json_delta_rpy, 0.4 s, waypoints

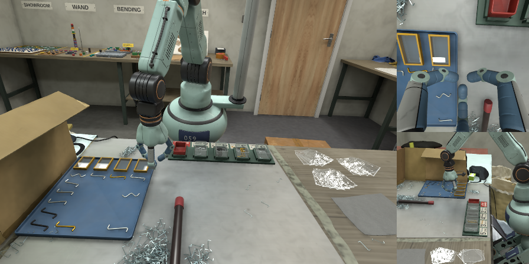R 397 -115 60, -11 1 -99, 47 88 -4, 18, tips 0 -17 132, 15 8 132, -15 8 132. Base. Camera 1017 14 488, -89 1 -45, -1 100 4

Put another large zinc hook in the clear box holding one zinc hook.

{"arm": {"position": {"x": 20.6, "y": -55.5, "z": -17.5}, "rotation": {"roll": -1.1, "pitch": 1.0, "yaw": -5.0}, "grip": 0.14, "thumb": {"thumb_x": 0.0, "thumb_y": -0.4, "thumb_z": 0.9}, "index": {"index_x": 0.2, "index_y": 0.1, "index_z": 0.1}, "middle": {"middle_x": -0.3, "middle_y": 0.1, "middle_z": 0.3}}, "base": {"forward": -0.3, "left": 0.0, "turn_left": 0.0}}
